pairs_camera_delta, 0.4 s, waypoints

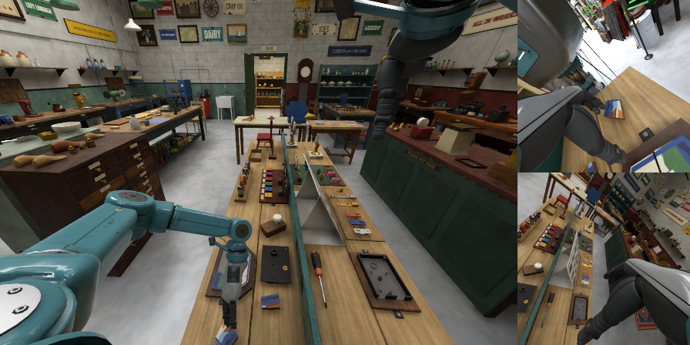R 209 -82 311, 0 88 47, 55 -39 74, 96, tips 15 -12 123, 21 106 124, 4 106 125. L -78 391 546, 0 88 47, 1 -47 88, 83, tips 15 3 125, 21 -96 125, 4 -95 126. Base. Camera 662, 0 -88 -47

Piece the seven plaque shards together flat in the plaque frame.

R: position x=+0 y=+0 z=+0 | L: position x=-2 y=+25 z=-47 rotation rx=+0.1 ry=+27.3 rz=+14.4 grip=-1 thumb thumb_x=+0 thumb_y=-1 thumb_z=+0 index index_x=+0 index_y=+0 index_z=+0 middle middle_x=+0 middle_y=+0 middle_z=+0 | base forward=+0 left=+0 turn_left=+0.0
